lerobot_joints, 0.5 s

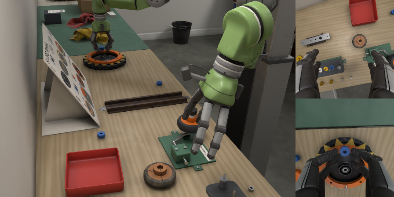R joints 39 15 28 46 145 108 -74, 460 -505 877, 0 0 -100, -100 -1 0, 31, tips 18 -24 147, 18 24 147, -18 23 146, -18 -23 147. L joints 55 12 12 101 137 148 148, 399 527 1030, 32 -1 -95, -26 -96 -8, 126, tips 18 74 147, 18 -74 147, -18 -74 147, -18 74 147. Torso joints 845. Base. Camera 677 1061 1438, -25 -84 -48, -96 28 1
{"right_j1.pos": 39.0, "right_j2.pos": 14.6, "right_j3.pos": 28.1, "right_j4.pos": 46.5, "right_j5.pos": 145.1, "right_j6.pos": 108.4, "right_j7.pos": -74.2, "right_grip.pos": 25, "right_thumb_x.pos": 18.0, "right_thumb_y.pos": -23.9, "right_thumb_z.pos": 146.7, "right_index_x.pos": 18.4, "right_index_y.pos": 23.5, "right_index_z.pos": 146.8, "right_middle_x.pos": -18.4, "right_middle_y.pos": 23.5, "right_middle_z.pos": 146.2, "right_ring_x.pos": -18.4, "right_ring_y.pos": -23.2, "right_ring_z.pos": 146.7, "left_j1.pos": 54.5, "left_j2.pos": 11.7, "left_j3.pos": 11.8, "left_j4.pos": 100.9, "left_j5.pos": 136.9, "left_j6.pos": 147.7, "left_j7.pos": 148.0, "left_grip.pos": 100, "left_thumb_x.pos": 18.4, "left_thumb_y.pos": 74.0, "left_thumb_z.pos": 146.6, "left_index_x.pos": 18.4, "left_index_y.pos": -74.1, "left_index_z.pos": 146.5, "left_middle_x.pos": -18.4, "left_middle_y.pos": -74.1, "left_middle_z.pos": 146.5, "left_ring_x.pos": -18.4, "left_ring_y.pos": 74.1, "left_ring_z.pos": 146.5, "t1.pos": 844.6, "forward.pos": 0.0, "left.pos": 0.0, "turn_left.pos": 0.0}

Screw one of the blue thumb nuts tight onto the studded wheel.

{"right_j1.pos": 41.2, "right_j2.pos": 11.4, "right_j3.pos": 34.0, "right_j4.pos": 42.9, "right_j5.pos": 146.0, "right_j6.pos": 107.2, "right_j7.pos": -132.6, "right_grip.pos": 17, "right_thumb_x.pos": 18.0, "right_thumb_y.pos": -19.4, "right_thumb_z.pos": 146.7, "right_index_x.pos": 18.4, "right_index_y.pos": 19.0, "right_index_z.pos": 146.8, "right_middle_x.pos": -18.4, "right_middle_y.pos": 19.5, "right_middle_z.pos": 146.2, "right_ring_x.pos": -18.4, "right_ring_y.pos": -18.7, "right_ring_z.pos": 146.7, "left_j1.pos": 54.5, "left_j2.pos": 11.7, "left_j3.pos": 11.8, "left_j4.pos": 100.9, "left_j5.pos": 136.9, "left_j6.pos": 147.7, "left_j7.pos": 148.1, "left_grip.pos": 100, "left_thumb_x.pos": 18.4, "left_thumb_y.pos": 74.0, "left_thumb_z.pos": 146.6, "left_index_x.pos": 18.4, "left_index_y.pos": -74.1, "left_index_z.pos": 146.5, "left_middle_x.pos": -18.4, "left_middle_y.pos": -74.1, "left_middle_z.pos": 146.5, "left_ring_x.pos": -18.4, "left_ring_y.pos": 74.1, "left_ring_z.pos": 146.5, "t1.pos": 844.6, "forward.pos": 0.1, "left.pos": 0.0, "turn_left.pos": 0.0}
